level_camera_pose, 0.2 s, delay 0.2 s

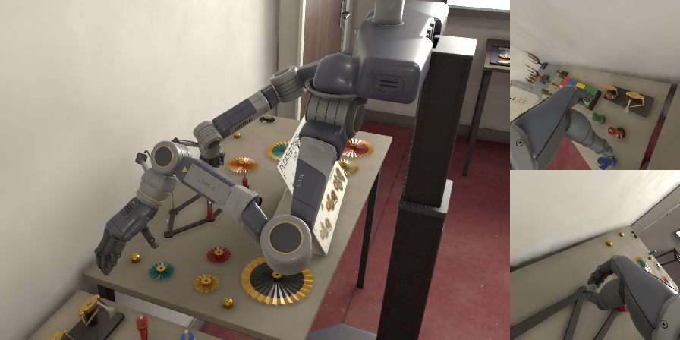R -154 883 1470, 0 100 0, 0 0 100, 9, tips 16 33 124, 24 57 125, 7 58 125, -10 43 56, -22 42 51. L -272 715 866, 0 100 0, 83 0 56, 96, tips 15 12 123, 21 -106 124, 4 -106 125, -13 -107 122, -28 -104 102. Base. Camera 1735, 0 50 86, 100 0 0
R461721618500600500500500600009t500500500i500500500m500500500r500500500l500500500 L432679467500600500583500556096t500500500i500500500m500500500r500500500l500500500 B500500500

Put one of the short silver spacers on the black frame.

R461723617500600500500500600000t500511497i499495498m500494497r500500501l501500501
